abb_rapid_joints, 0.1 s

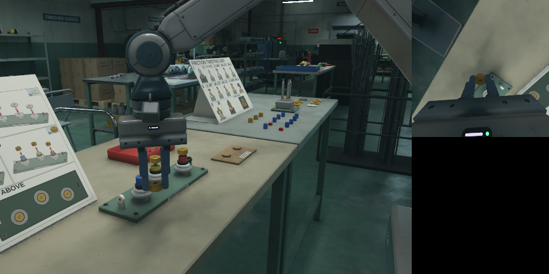R joints 23 38 48 101 -32 57 -93, 557 106 89, -1 0 -100, 76 65 -1, 24. Torso joints 493. Base. Camera 232 543 326, 44 -86 -27, -89 -46 0
MoveAbsJ [22.5,37.7,47.9,100.8,-32.4,57.0,-92.7], vmax, fine, tool0;
g_MoveTo 23.5;
Set_torso [492.9];
Set_base [0.0,0.0,0.0];

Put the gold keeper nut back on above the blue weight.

MoveAbsJ [27.2,42.1,54.4,94.4,-36.7,63.9,-121.5], vmax, fine, tool0;
g_MoveTo 0.5;
